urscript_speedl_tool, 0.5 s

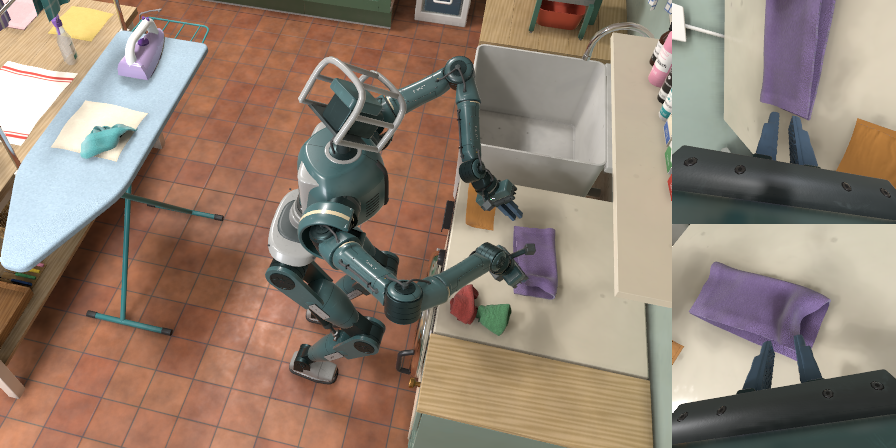R 524 1540 1025, 59 77 27, 42 0 -91, 26. L 547 1541 1236, 71 66 -25, -63 75 21, 14. Base. Camera 2458, 0 79 61, 100 0 0

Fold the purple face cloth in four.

speedl(in_tool([0.017, 0.001, -0.042, 0.00, 0.00, 0.00]), a=5) # right
rq_move(194) # right
speedl(in_tool([-0.032, -0.020, -0.050, 0.00, 0.00, 0.00]), a=5) # left
rq_move(223) # left
set_base([0.000, 0.000, 0.000])
